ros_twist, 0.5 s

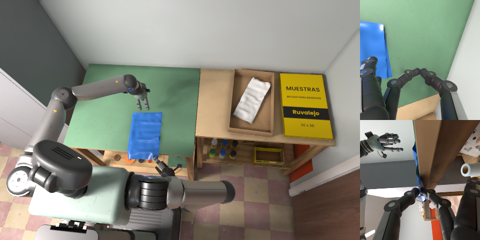R 322 -138 801, 71 71 0, 1 0 -100, 0, tips 0 -10 146, 23 99 133, 0 7 149, -23 102 129. L 678 -42 934, 41 2 -91, 91 5 41, 0, tips 0 9 144, 23 -90 138, 0 -6 146, -23 -90 138. Base. Camera -48 -402 2150, 42 10 -90, 10 -99 -6

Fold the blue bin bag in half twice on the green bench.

right_twist: {linear: {x: 0.001, y: 0.000, z: 0.002}, angular: {x: 0.00, y: 0.00, z: 0.00}}
right_gripper: {position: 0.000}
right_thumb: {thumb_x: 0.000, thumb_y: 0.009, thumb_z: -0.007}
right_index: {index_x: 0.000, index_y: -0.022, index_z: 0.017}
right_middle: {middle_x: 0.000, middle_y: -0.018, middle_z: -0.012}
right_ring: {ring_x: 0.000, ring_y: -0.017, ring_z: 0.013}
left_twist: {linear: {x: 0.000, y: 0.000, z: 0.000}, angular: {x: 0.00, y: 0.00, z: 0.00}}
left_gripper: {position: 0.000}
left_thumb: {thumb_x: 0.000, thumb_y: 0.000, thumb_z: 0.000}
left_index: {index_x: 0.000, index_y: 0.000, index_z: 0.000}
left_middle: {middle_x: 0.000, middle_y: 0.000, middle_z: 0.000}
left_ring: {ring_x: 0.000, ring_y: 0.000, ring_z: 0.000}
cmd_vel: {linear: {x: 0.000, y: 0.000}, angular: {z: 0.000}}
